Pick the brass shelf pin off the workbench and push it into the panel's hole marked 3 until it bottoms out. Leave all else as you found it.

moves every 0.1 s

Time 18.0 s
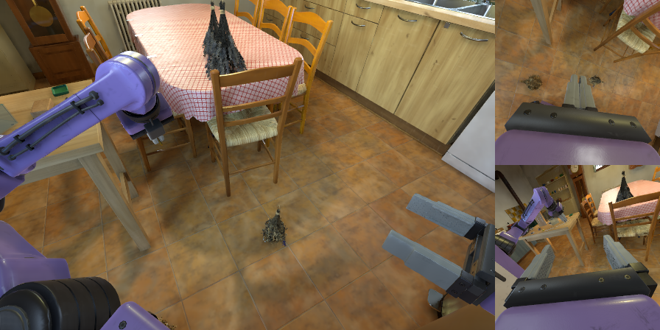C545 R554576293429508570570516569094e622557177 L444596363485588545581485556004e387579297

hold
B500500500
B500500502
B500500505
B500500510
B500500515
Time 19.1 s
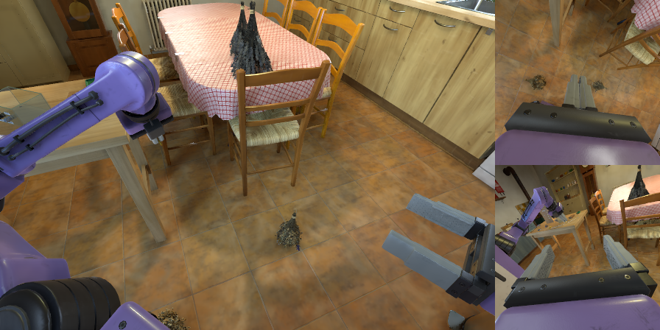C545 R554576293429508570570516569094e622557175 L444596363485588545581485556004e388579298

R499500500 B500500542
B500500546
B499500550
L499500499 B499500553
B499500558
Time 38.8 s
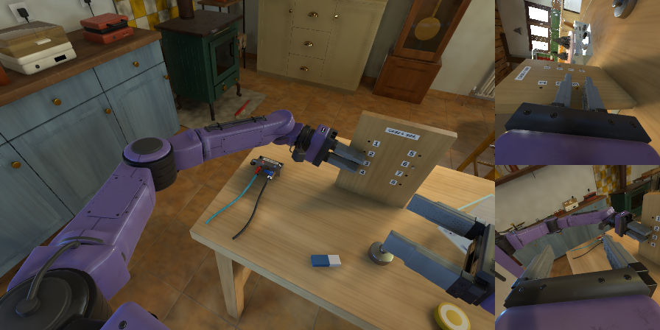C545 R554576293429508570570516569094e622557176 L570608351587519454483598509030e452588332

hold
L499500500
hold
hold
hold
L498500500
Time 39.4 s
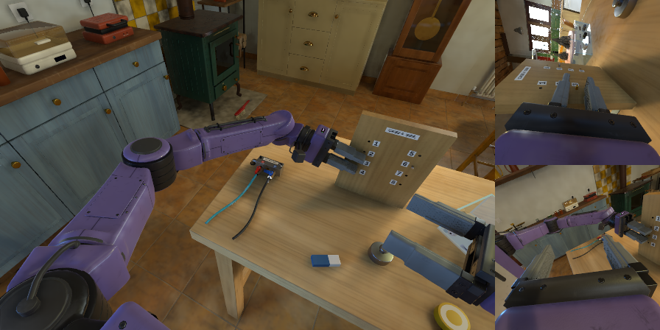C545 R554576293429508570570516569094e622557177 L570608351587519455483598509030e452588332

L496499499500500500506
L491498498
L486497497500500500507
L477495499
L470493501500500500507e471500498
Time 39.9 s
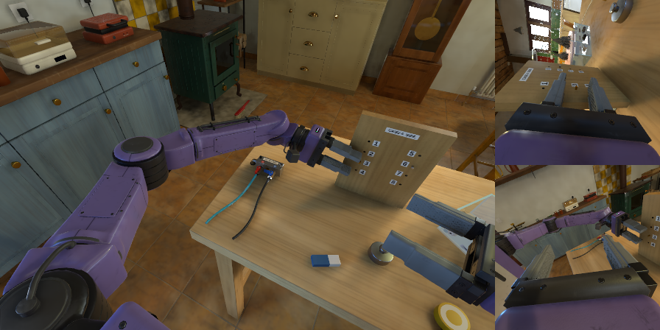C545 R554576293429508570570516569094e622557177 L567608351587519455483598509043e446587332

L462491504
L459491506
L460490507
L464491506
L473493504
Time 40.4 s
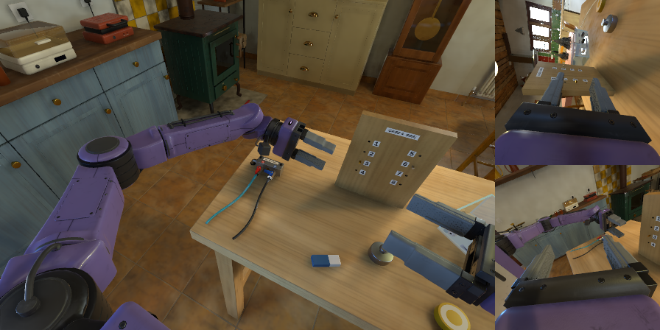C545 R554576293429508570570516569094e622557177 L548603353588519456483598509050e432586330

L482496502
L491497501
hold
hold
hold
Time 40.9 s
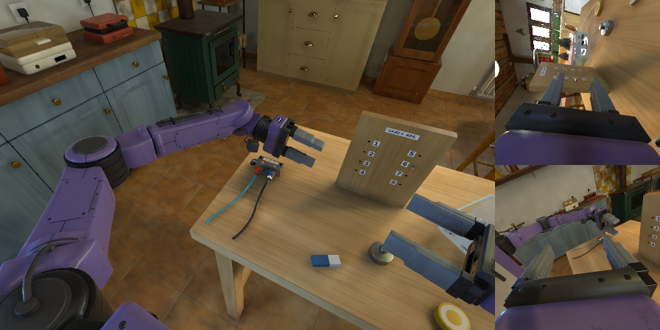C545 R554576293429508570570516569094e622557177 L543602354587519455483598509050e428585329

hold
hold
hold
hold
hold
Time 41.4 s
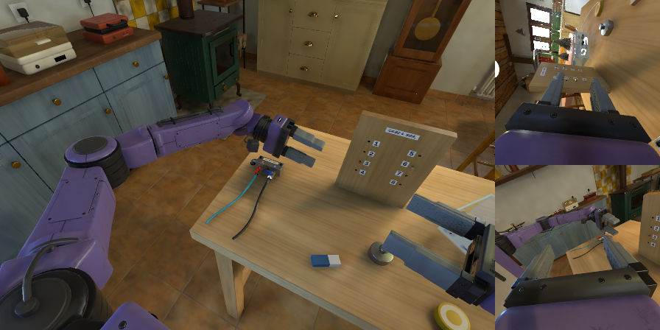C545 R554576293429508570570516569094e622557177 L544602354587519455483598509050e428585329

done
